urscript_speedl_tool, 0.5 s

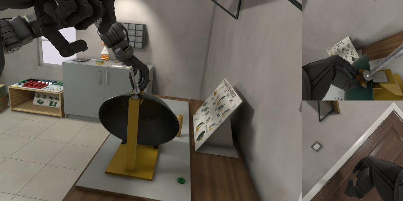R -61 29 265, 63 77 -10, 76 -64 -11, 11, tips 14 23 91, 14 56 92, 5 36 62, -8 34 55, -17 33 50. L -27 223 759, 0 100 0, -92 0 -39, 12, tips 12 -28 104, 18 -52 105, 3 -52 105, -11 -53 102, -23 -54 92. Base. Camera 538, 3 33 94, 100 -8 0

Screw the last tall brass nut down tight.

speedl(in_tool([0.000, 0.000, 0.000, 0.00, 0.00, 0.00]), a=5) # right
rq_move(221) # right
set_thumb([0.000, 0.000, 0.000]) # right
set_index([0.000, 0.000, 0.000]) # right
set_middle([0.000, 0.000, 0.000]) # right
set_ring([0.000, 0.000, 0.000]) # right
set_little([0.000, 0.000, 0.000]) # right
speedl(in_tool([0.001, 0.000, 0.003, 0.00, 0.00, 0.00]), a=5) # left
rq_move(253) # left
set_thumb([0.000, -0.009, -0.001]) # left
set_index([0.000, 0.006, 0.000]) # left
set_middle([0.000, 0.017, 0.000]) # left
set_ring([0.000, 0.015, 0.000]) # left
set_little([-0.001, 0.017, 0.000]) # left
set_base([0.000, 0.000, 0.000])
